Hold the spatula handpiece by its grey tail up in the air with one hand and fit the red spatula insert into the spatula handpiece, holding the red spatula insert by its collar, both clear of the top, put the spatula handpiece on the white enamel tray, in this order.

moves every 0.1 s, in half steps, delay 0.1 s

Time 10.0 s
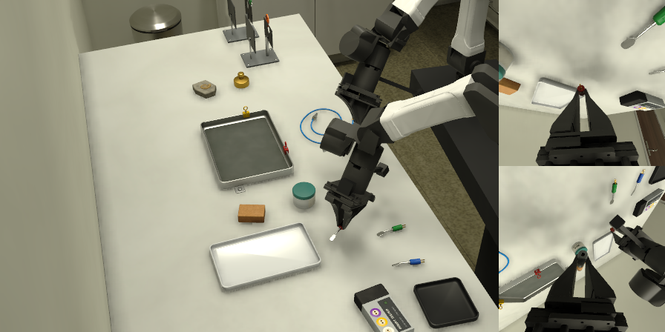C540 R547738556454573450498442418014 L530762507459585467578514440010

L485478506536506513500
R498490490494500502500 L485476506538506513500
R501492480493500499500 L484476504538506514500
R500490470486500493500 L482476503537506515500
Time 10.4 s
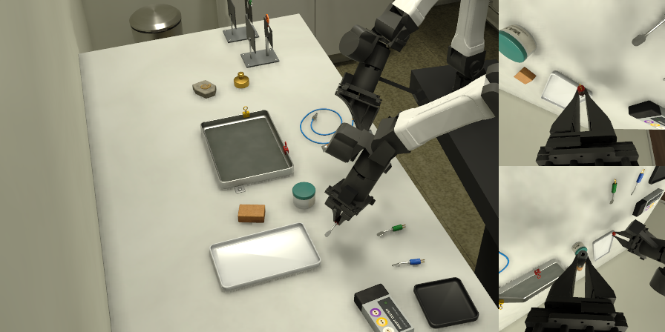C540 R547738555454572449498441419014 L528759507452587490575534443010

R504486453478500489500 L484476504537506515500
R506480441472502485500 L483474505537506515500
R506474435470502484500 L484472504536506513500
R505472433467502483500 L484472504536506513500
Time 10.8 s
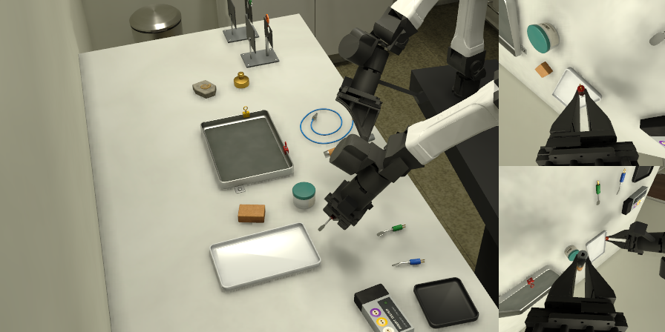C540 R549736546460569440491431428014 L525755508444582513568554451010

R506470435465502484500 L484472504538506514500
R509472438467502483500 L486478503538506514500
R514474438466502481500 L486482503538506513500
R518476439468502481500 L486484503537506511500
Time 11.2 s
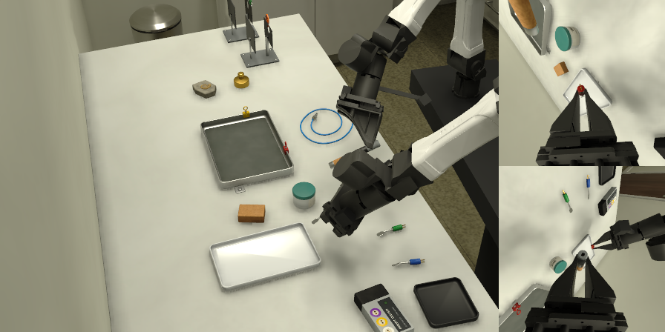C540 R550731534466559427480419444014 L522751509438571534561571464010

R518474439468502481500 L486484502537506511500
R514472440469502482500 L487484501535504512500
R513474443469502482500 L490484502534504510500
R511478452474502485500 L492488501530504509500
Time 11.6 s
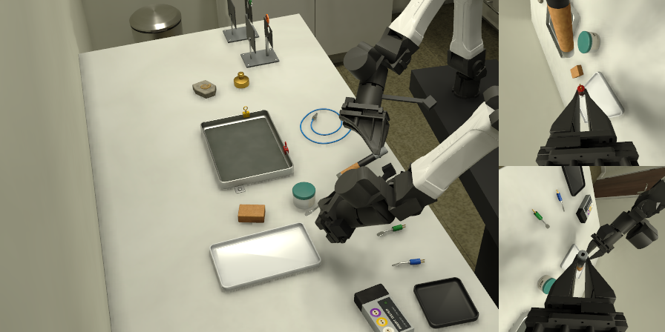C540 R553726523470546416468413463014 L519747510434554552553582481010

R509486464481500491500 L493492499522504506500
R506490478487500495500 L497494499512502504500
hold
L500502500503500501500
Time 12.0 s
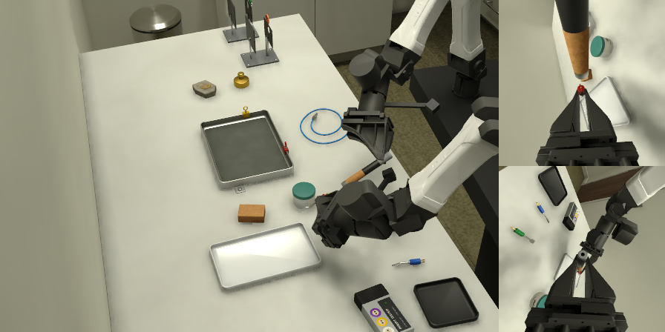C540 R554724517472539412462411473014 L518745510433545560550586491010

R503498497
hold
hold
L512494502500502500500
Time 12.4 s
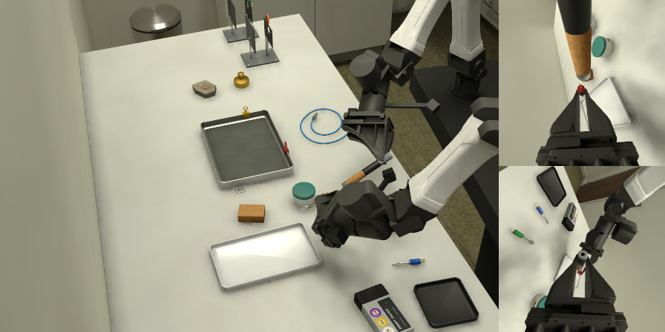C540 R554724517472539412462411473014 L517745510433544560549587491010

L524488505498504501500
L531484502496502500500
L534484503496502500500
L526484506
